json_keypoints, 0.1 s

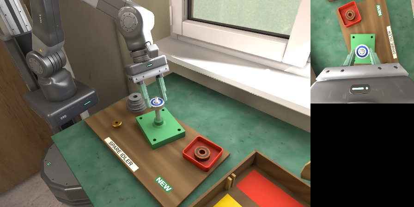R 643 62 128, 34 -12 -93, -33 -94 0, 43. Camera 983 -280 482, -57 56 -60, 75 66 -9
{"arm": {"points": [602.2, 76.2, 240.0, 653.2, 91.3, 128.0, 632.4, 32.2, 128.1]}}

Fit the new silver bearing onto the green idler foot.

{"arm": {"points": [602.3, 75.4, 214.0, 651.4, 85.9, 101.8, 633.9, 36.1, 101.9]}}
